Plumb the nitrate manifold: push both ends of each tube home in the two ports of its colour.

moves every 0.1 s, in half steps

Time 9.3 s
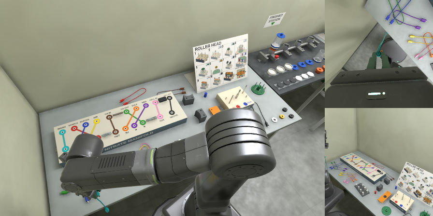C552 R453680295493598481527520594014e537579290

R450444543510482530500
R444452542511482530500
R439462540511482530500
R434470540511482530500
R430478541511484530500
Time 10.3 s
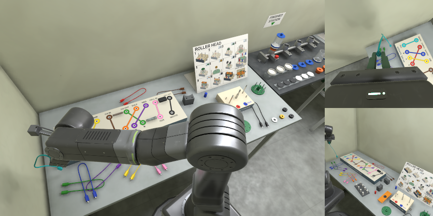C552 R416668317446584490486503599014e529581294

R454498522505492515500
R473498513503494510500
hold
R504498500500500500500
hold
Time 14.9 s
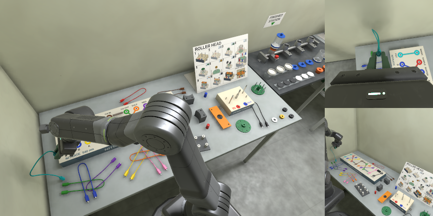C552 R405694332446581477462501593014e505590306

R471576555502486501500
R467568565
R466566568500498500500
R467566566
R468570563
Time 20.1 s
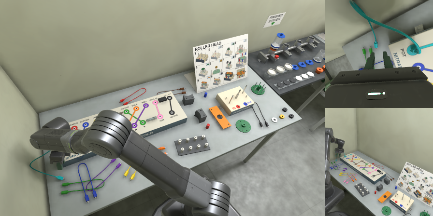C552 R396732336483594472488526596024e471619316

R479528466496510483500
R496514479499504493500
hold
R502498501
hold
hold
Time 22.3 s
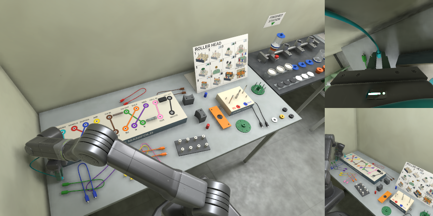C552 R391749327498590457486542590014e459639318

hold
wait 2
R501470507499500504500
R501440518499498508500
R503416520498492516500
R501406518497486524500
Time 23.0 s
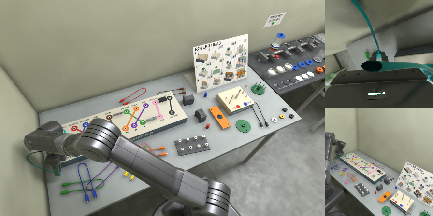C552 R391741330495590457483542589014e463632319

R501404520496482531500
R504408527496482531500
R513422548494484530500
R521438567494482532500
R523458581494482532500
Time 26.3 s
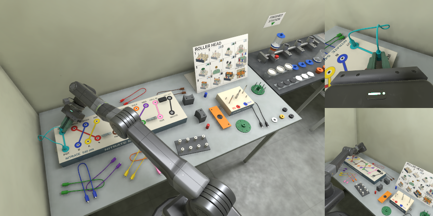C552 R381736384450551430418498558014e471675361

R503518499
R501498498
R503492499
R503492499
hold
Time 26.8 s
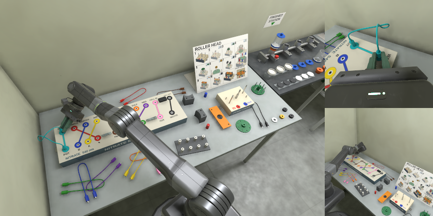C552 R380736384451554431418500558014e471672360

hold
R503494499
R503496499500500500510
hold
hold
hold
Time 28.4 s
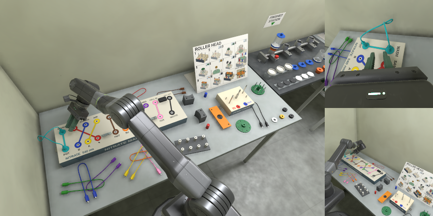C552 R391730383454563437430517569024e475649356

R526500463498520469500
R525498460499520470500
R524498462499520470500
R524500462498520469500
R526500463498520469500
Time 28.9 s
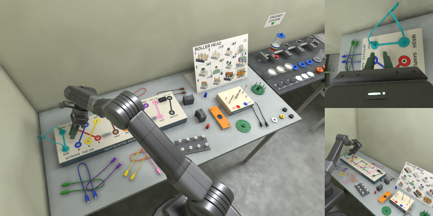C552 R397730372462574444452537580024e476636348

R526500463499520470500
R524500462499520470500
R526502463498520469500
R526500463498520469500
R526500463498520469500
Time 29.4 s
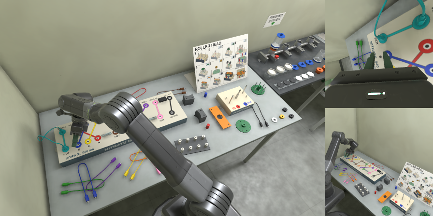C552 R404731361476582448484549586024e475628340

R524500462499518470500
R524502462499520470500
R524500462498520469500
R526500463498520469500
R526502463497520471500
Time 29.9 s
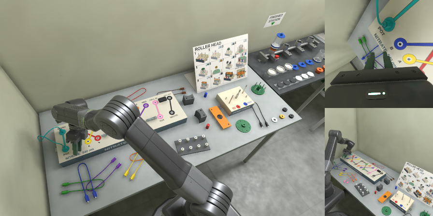C552 R410731351492586450516551584024e474625333

R526502463497520471500
R526502463498520469500
R524502462499520470500
R526504463499520470500
R526504463498520469500
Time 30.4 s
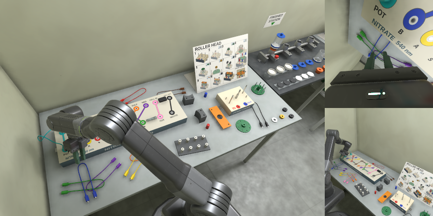C552 R416733342505585448543545578024e472624328

R526504463498520469500
R526506463497520471500
R526506463497520471500
R525508465498520469500
R525508465498520469500
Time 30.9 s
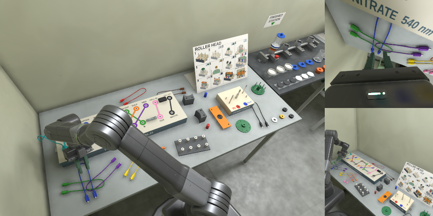C552 R422734331519580444569530566024e469626324

R524508462499520471500
R524508462499520471500
R525510465498520469500
R524512469497518471500
R520512471498514478500
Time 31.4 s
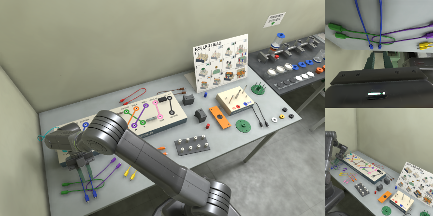C552 R429738321531571436587506549024e466629322

R517510474498512484500
R512504486499506491500
R506500496
R503498499500500500500
hold
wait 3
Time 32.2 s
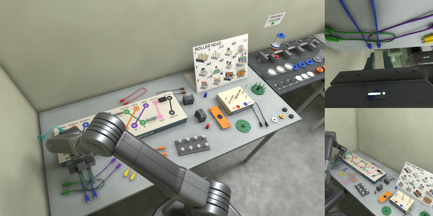C552 R431739317533568434589500545024e465630322

R512510481
R523524464
R525536460
R518540471
R511534483
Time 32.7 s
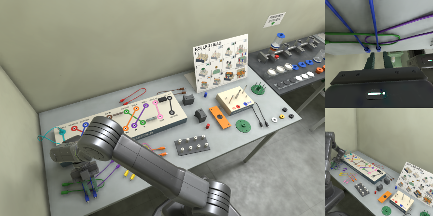C552 R435747310533568434589500545024e463632319

R504524495
R502512501
R502504501
hold
R502498501502500501476
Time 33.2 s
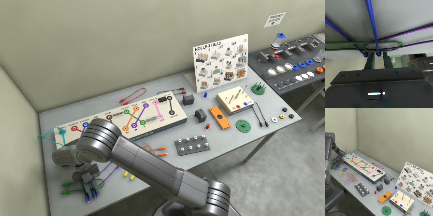C552 R435751309533568434589500545024e462634319

R502498501
hold
hold
hold
hold
hold
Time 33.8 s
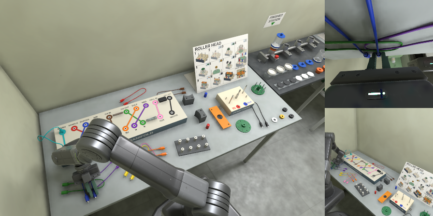C552 R435750309533568435589500545014e462634319

hold
R502468501
R499434502
R492410510
R483402515
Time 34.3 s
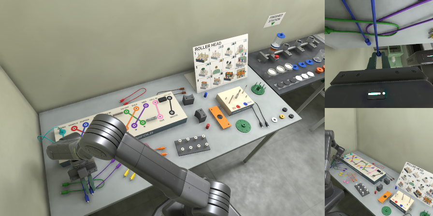C552 R433736311533569435589500545014e466626317

R478396521
R478396523
R480398522502496505500
R482404519504492512500
R486420514507486520500
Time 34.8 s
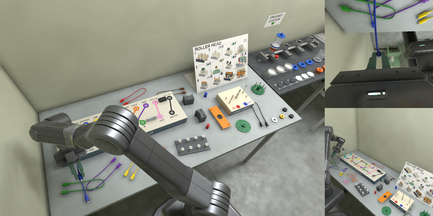C552 R427709317531572438587504549014e476614316

R489438511511480526500
R493446508515478528500
R494448509515480528500
R494448509515480528500
R495448507514480529500
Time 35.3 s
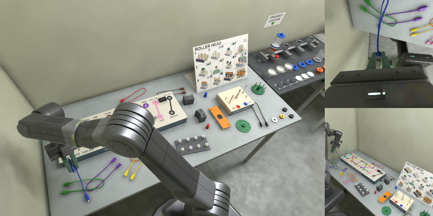C552 R424695319521586454573517566014e486603310

R496448505514478529500
R497448507515478528500
R495448507515480528500
R496448505512480529500
R496446505512480529500
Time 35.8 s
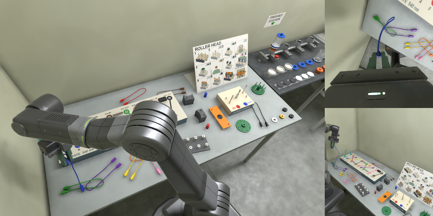C552 R423681321504595469552525582014e499593304

R497446507515480528500
R497448507515480528500
R495448507514478529500
R496448505514478529500
R496446505514480529500
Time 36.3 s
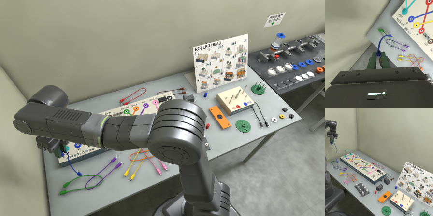C552 R421668322486597480531523592014e512586299

R498446506513480527500
R498448506513480527500
R498448506514480529500
R502446505514480529500
R507446503513480527500
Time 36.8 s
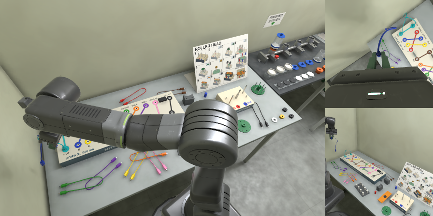C552 R420652324461591488504514599014e526581296

R513448501513478527500
R520456497514480529500
R530462495513482527500
R536476491511484522500
R535490488507488516500
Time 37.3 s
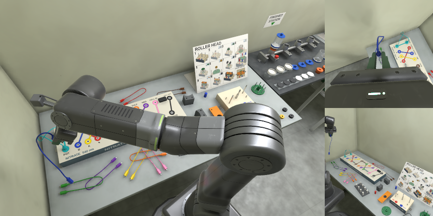C552 R426643323444582490486502599014e543578292

R522498494503494508500
hold
R500500500
R500500500500500500500
hold
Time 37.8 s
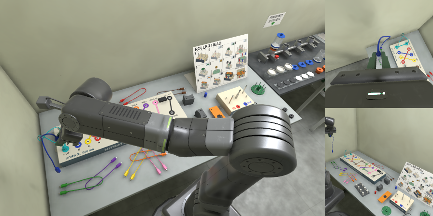C552 R428643322441580490483500599014e547578292

hold
hold
hold
hold
hold
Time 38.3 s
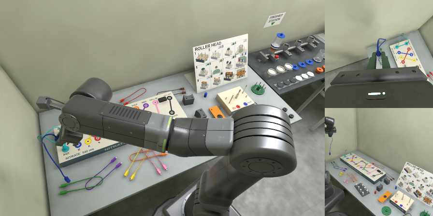C552 R428643322441580490483500599014e547578292

hold
hold
hold
hold
hold
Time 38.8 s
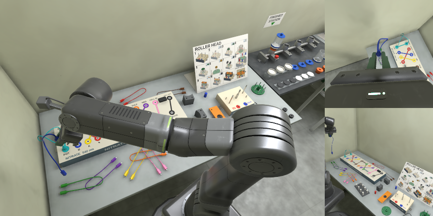C552 R428643322441580490483500599014e547578292

hold
hold
hold
hold
hold
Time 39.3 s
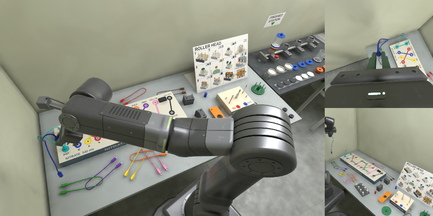C552 R428643322441580490483500599014e547578292

hold
hold
hold
hold
hold
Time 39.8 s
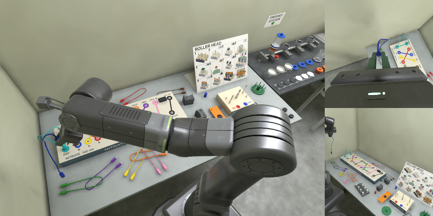C552 R428643322441580490483500599014e547578292

hold
hold
hold
hold
hold
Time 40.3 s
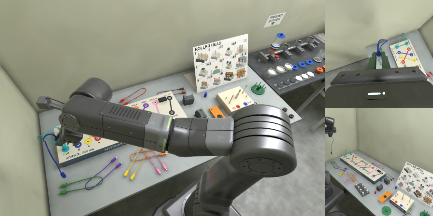C552 R428643322441580490483500599014e547578292

hold
hold
hold
hold
hold
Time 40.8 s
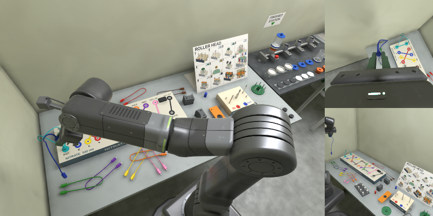C552 R428643322441580490483500599014e547578292

hold
hold
hold
hold
hold
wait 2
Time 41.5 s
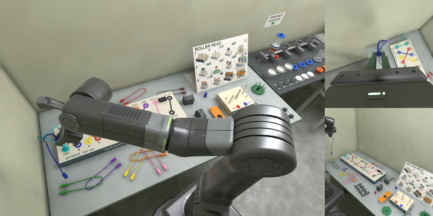C552 R428643322441580490483500599014e547578292

R492522510500498500500
R483548521500494500500
R482576523500490500500
R489592517500486500500
R495600513500484500500
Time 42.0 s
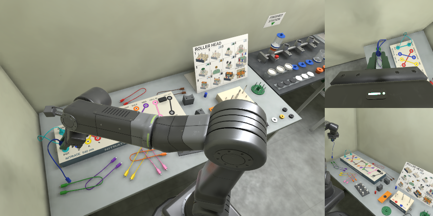C552 R425661326443581485475500597014e537579295

R497602514500484500500
R495602517500484500500
R495600522500484500500
R494594532500484500500
R494590543500486500500
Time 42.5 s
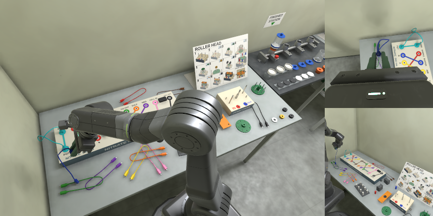C552 R423689333446580476460500592014e519584304

R493584555
R493576566
R493566577
R492558583502500501500
R492556585
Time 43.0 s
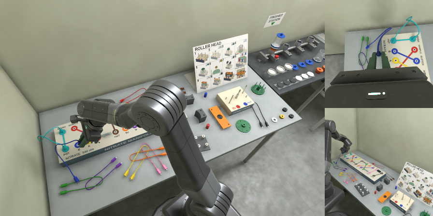C552 R420708353446580475458500591014e503594320

R490560582
R487566575
R482572562
R466574531
R451568504
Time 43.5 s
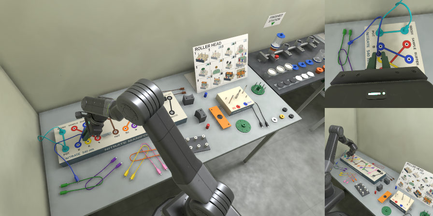C552 R413728369446580475458500591014e491610336

R448542485
R456516480
R476500486
hold
hold
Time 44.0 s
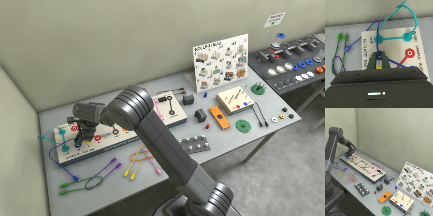C552 R405732366446581475458500591014e484616335

hold
hold
hold
hold
hold
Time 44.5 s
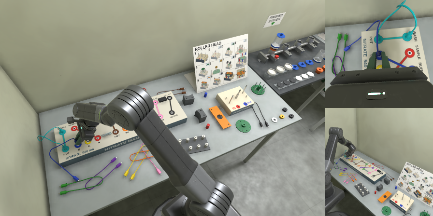C552 R405732366446581475458500591014e484616336

hold
hold
hold
R500506500
R497514501
R497518501
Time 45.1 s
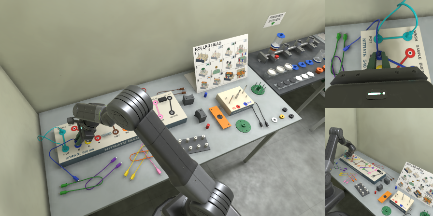C552 R405733366446581475458500591014e483617336

R500520500
R503524499
R503532499500500500500
R500540500
R501544498
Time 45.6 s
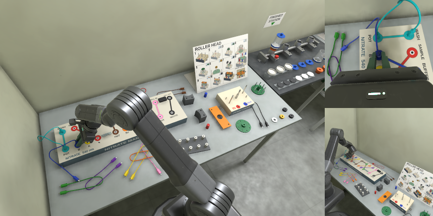C552 R405737366444579475458500591015e482619338

R501538498
R501534498
R501516498
R501498498
R501492498
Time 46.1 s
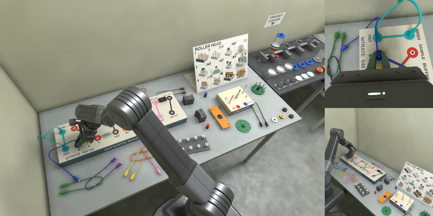C552 R405737366445580475458500591014e482619338

hold
hold
hold
R502494501
R502496501499500502510
hold
